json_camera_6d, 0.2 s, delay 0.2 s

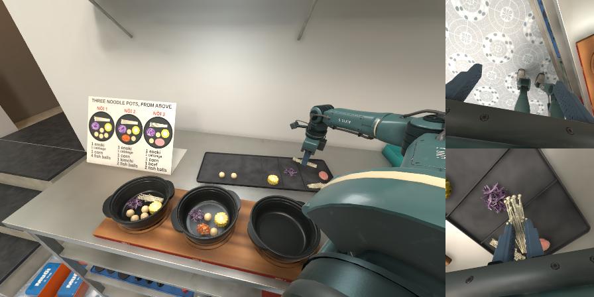R 340 51 727, 0 81 59, 57 -48 67, 16. L -499 159 268, 0 82 57, 79 -35 51, 110. Base. Head -38 35. Camera 525, 0 -82 -57
{"right": {"position": [0.340, 0.051, 0.727], "rotation": [-0.823, -0.334, 0.459, 0.568, -0.481, 0.668], "gripper": 0.016}, "left": {"position": [-0.499, 0.159, 0.268], "rotation": [-0.617, -0.450, 0.646, 0.787, -0.353, 0.506], "gripper": 0.110}, "base": [0.000, 0.000, 0.000], "head": [-0.665, 0.609]}

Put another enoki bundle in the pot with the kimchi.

{"right": {"position": [0.251, 0.065, 0.679], "rotation": [-0.870, -0.291, 0.398, 0.493, -0.503, 0.710], "gripper": 0.013}, "left": {"position": [-0.499, 0.159, 0.267], "rotation": [-0.617, -0.451, 0.645, 0.787, -0.353, 0.506], "gripper": 0.110}, "base": [0.000, 0.000, 0.000], "head": [-0.665, 0.610]}
